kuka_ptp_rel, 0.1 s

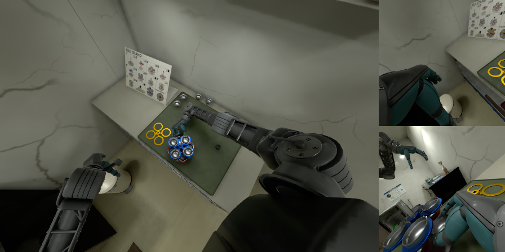R joints 37 21 -26 20 102 -98 -56, 444 -232 896, -68 62 -39, 66 75 4, 33, tips 16 13 124, 15 78 126, 7 45 63, -10 42 56. L joints 49 37 -61 115 28 -87 63, 527 102 1107, 0 0 -100, -100 0 0, 96, tips 15 12 123, 21 -106 124, 4 -106 125, -13 -107 122. Torso joints 529. Base. Camera 201 -48 1673, 29 -35 -89, -76 -65 0

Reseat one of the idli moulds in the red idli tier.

R: PTP_REL {A1 0.78, A2 -0.42, A3 -0.12, A4 -1.60, A5 -0.11, A6 -0.28, A7 -0.76}
R: GRIP(17.8)
L: PTP_REL {A1 0.04, A2 0.01, A3 0.02, A4 -0.06, A5 0.02, A6 0.03, A7 -0.06}
